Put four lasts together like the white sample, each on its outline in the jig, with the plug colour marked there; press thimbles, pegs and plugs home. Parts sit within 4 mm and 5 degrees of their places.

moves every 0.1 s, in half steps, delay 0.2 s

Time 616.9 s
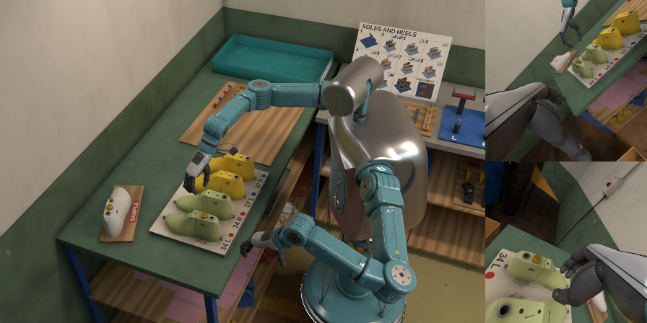C543 R454819565500600500426500433032t515523624i524570625m506570626e508779644 L508816483500600500591500458096t515512623i521394624m504394625e591792444

R495502614500510498500e526504588
R495502614502512498500
R497500614502512500500
R501500614500512500500
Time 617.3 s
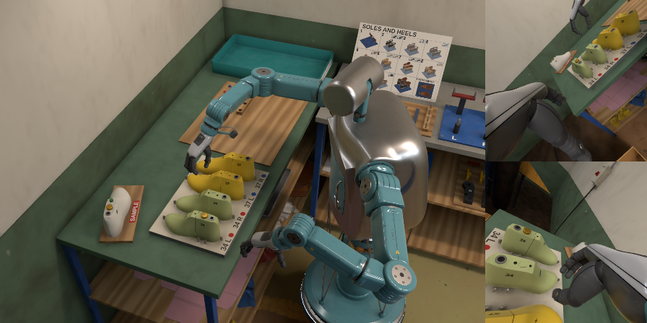C543 R453819587500600499421499439032t515523624i524570625m506570626e513780665 L508816483500600500591500458096t515512623i521394624m504394625e591792444

R501502614500514498500
R503502614500516498500e546498566
R505500612500516500500e550496564
R507500612502516500500e550498558
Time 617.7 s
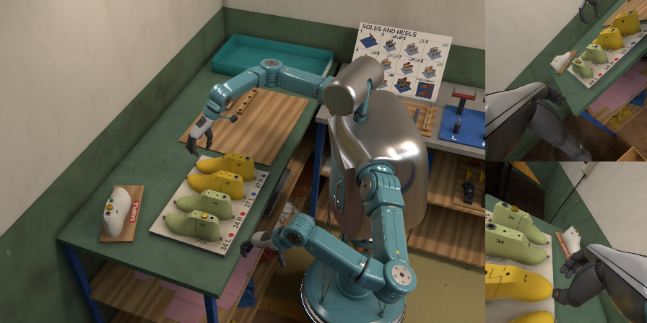C543 R453819614500600500415500448032t515523624i524570625m506570626e521781681 L508816483500600500591500458096t515512623i521394624m504394625e591792444

R509502612502518498500e554502554
R511500614500520498500e556502550
R513500614500520500500e556500546
R515502612500520500500
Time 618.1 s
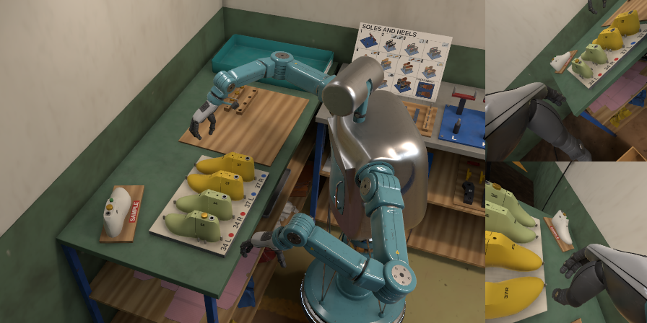C543 R455819638500600500409500459032t515523624i524570625m506570626e532781694 L508816483500600500591500458096t515512623i521394624m504394625e591792444

R515502612500522500500
R519500612502522500500
R521500612502524500500
R523500610500524498500
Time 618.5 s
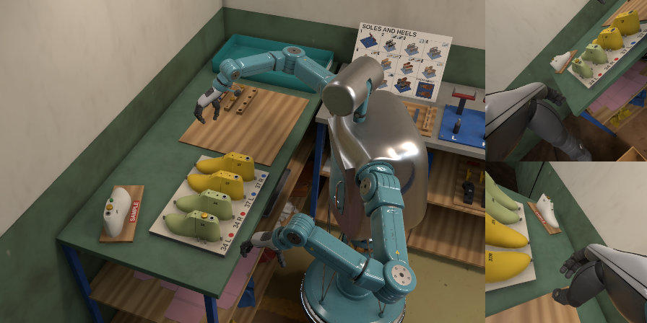C543 R458820662500600499404500473032t515523624i524570625m506570626e544781704 L508816483500600500591500458096t515512623i521394624m504394625e591792444

R525502610500526498500
R527500612500526500500
R529500610502526500500
R529500610502528500500
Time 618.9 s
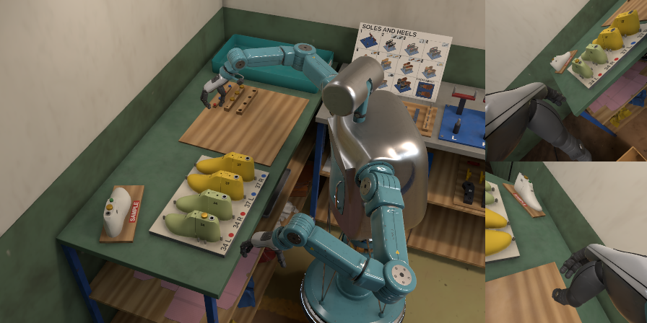C543 R462819683500600500401500488032t515523624i524570625m506570626e555781709 L508816483500600500591500458096t515512623i521394624m504394625e591792444

R527502610500528500500
R527502610500526500500
R529504608502526500500
R530516606502526500500
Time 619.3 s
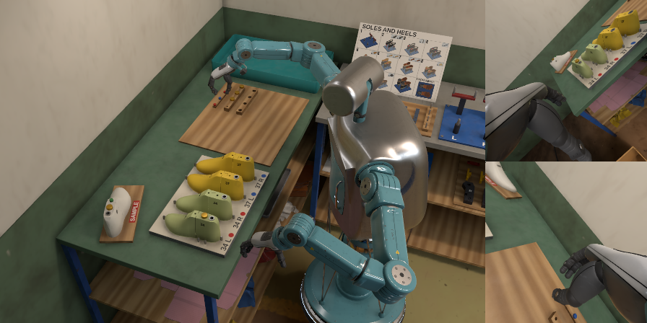C543 R469820710500600500401500511032t515523624i524570625m506570626e565781712 L508816483500600500591500458096t515512623i521394624m504394625e591792444

R528532602500526500500
R524558588500522500500
R518578570502518500500
R512588546502512500500
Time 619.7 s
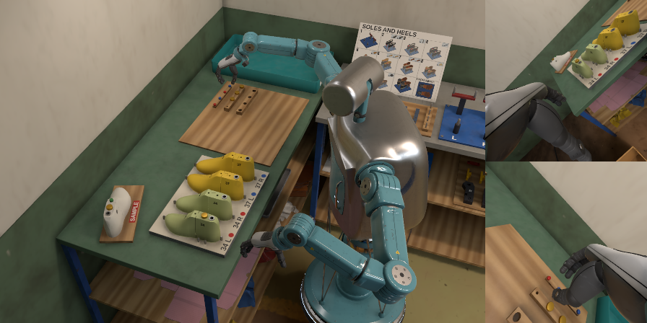C543 R475823732500600499404500529032t515523624i524570625m506570626e569781713 L508816483500600500591500458096t515512623i521394624m504394625e591792444

R506588524
R502570508
R500548502
R500524500
